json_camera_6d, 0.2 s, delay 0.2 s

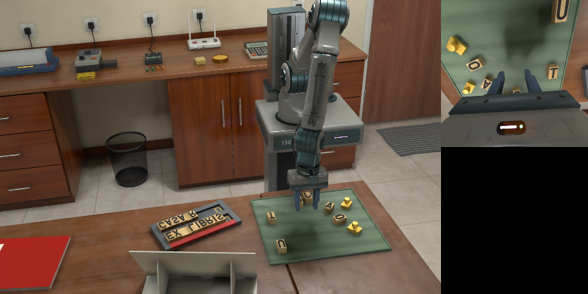R 259 177 1418, 5 87 48, -99 9 -6, 44. Base. Camera 928, -5 -87 -49
{"arm": {"position": [0.259, 0.177, 1.418], "rotation": [0.094, 0.479, -0.873, -0.994, 0.090, -0.058], "gripper": 0.044}, "base": [0.000, 0.000, 0.000]}

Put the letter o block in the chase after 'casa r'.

{"arm": {"position": [0.350, 0.183, 1.411], "rotation": [0.377, 0.438, -0.816, -0.925, 0.229, -0.304], "gripper": 0.044}, "base": [0.000, 0.000, 0.000]}
